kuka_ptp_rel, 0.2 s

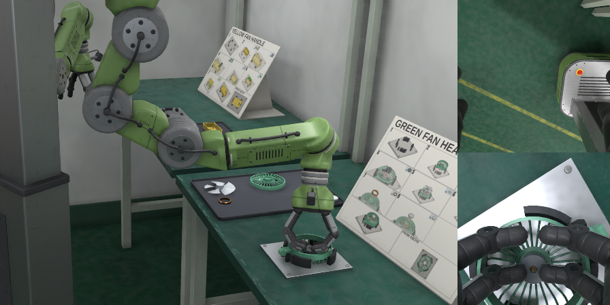R joints 42 -23 72 49 114 128 -31, 298 -503 28, -29 -20 -94, -50 86 -2, 8, tips 19 -12 131, 18 12 131, -18 12 128, -18 -14 129. L joints 35 -21 86 52 110 160 165, 404 428 155, 0 0 -100, 0 -100 0, 126, tips 18 74 147, 18 -74 147, -18 -74 147, -18 74 147. Torso joints 710. Base. Camera -843 -1190 745, 73 59 -35, 64 -76 5

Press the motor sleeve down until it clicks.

R: GRIP(8.2)
R: SET_middle({middle_x 0.0, middle_y 1.2, middle_z 1.3})
R: SET_ring({ring_x 0.0, ring_y 0.9, ring_z 0.9})
L: PTP_REL {A1 -0.03, A2 -0.02, A3 0.07, A4 -0.03, A5 -0.04, A6 0.03, A7 0.00}
